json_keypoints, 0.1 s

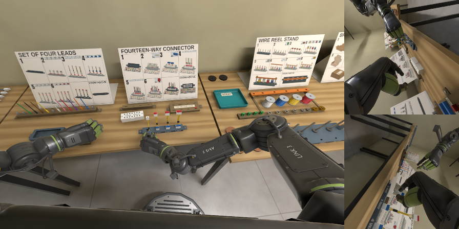R 401 126 857, 91 21 -36, -20 98 7, 1, tips 16 36 124, 16 58 125, 7 45 62, -10 43 56, -22 42 51. L 390 346 928, 87 8 -49, -11 99 -4, 12, tips 15 -28 124, 16 -66 126, 6 -43 74, -10 -41 66, -21 -39 60. Base. Head 3 53. Camera 96 7 1420, 60 3 -80, 5 -100 0
{"right": {"points": [292.3, 101.1, 901.2, 403.2, 116.3, 856.8, 399.1, 136.5, 858.2], "thumb": [16.4, 36.1, 123.9], "index": [16.4, 58.1, 125.0], "middle": [6.9, 45.2, 62.5], "ring": [-10.4, 43.2, 55.6], "little": [-22.0, 41.9, 50.9]}, "left": {"points": [286.3, 336.2, 986.8, 388.7, 361.6, 927.3, 392.2, 330.0, 928.5], "thumb": [14.7, -27.8, 124.1], "index": [15.5, -66.1, 125.7], "middle": [6.1, -43.2, 73.7], "ring": [-9.5, -40.7, 66.3], "little": [-20.9, -38.7, 59.9]}, "base": [0.0, 0.0, 0.000], "head": [0.052, 0.919]}

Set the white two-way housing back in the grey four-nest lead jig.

{"right": {"points": [313.5, 114.0, 892.6, 424.5, 129.7, 848.8, 420.4, 149.3, 850.0], "thumb": [17.4, 50.1, 118.9], "index": [18.5, 43.1, 119.0], "middle": [6.9, 45.3, 62.5], "ring": [-10.6, 43.5, 55.3], "little": [-21.6, 41.9, 51.1]}, "left": {"points": [286.4, 336.0, 987.2, 388.8, 361.3, 927.8, 392.3, 330.0, 928.9], "thumb": [14.6, -27.9, 124.1], "index": [14.6, -66.5, 125.7], "middle": [6.1, -42.9, 73.6], "ring": [-9.6, -40.8, 65.8], "little": [-20.6, -38.6, 60.0]}, "base": [0.1, 0.0, 0.000]}
